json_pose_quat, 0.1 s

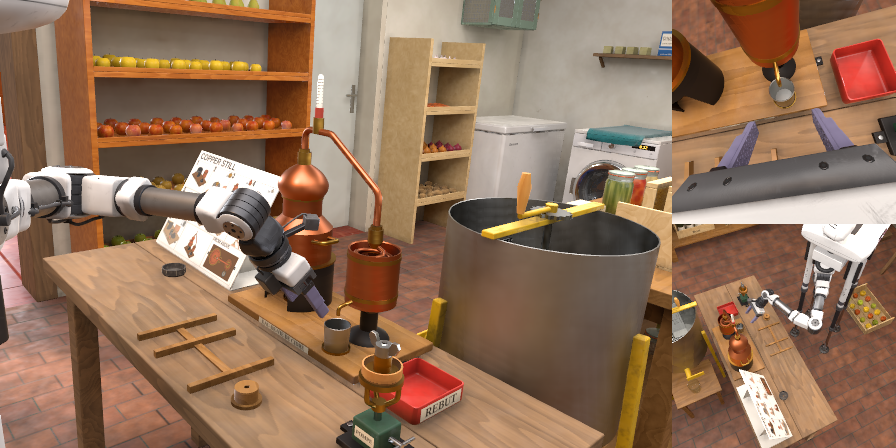R 658 -297 137, 50 -31 -81, -51 -86 1, 75. Base. Camera -240 -615 567, 92 28 -28, 31 -95 6
{"arm": {"position": [0.658, -0.297, 0.137], "rotation": [0.087, 0.917, -0.252, 0.298], "gripper": 0.075}, "base": [0.000, 0.000, 0.000]}

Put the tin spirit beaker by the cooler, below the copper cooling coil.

{"arm": {"position": [0.653, -0.295, 0.146], "rotation": [0.087, 0.917, -0.252, 0.297]}}
